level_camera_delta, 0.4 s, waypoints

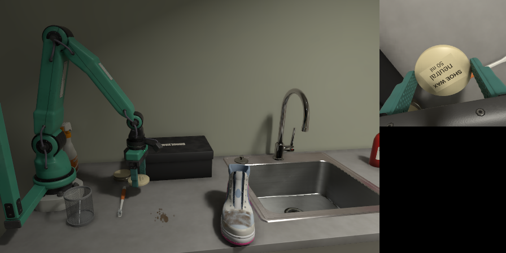R -184 474 885, 1 100 0, -13 0 -99, 78. Camera 542, 0 30 95, 100 0 0

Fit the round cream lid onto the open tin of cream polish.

R427470553500477501490
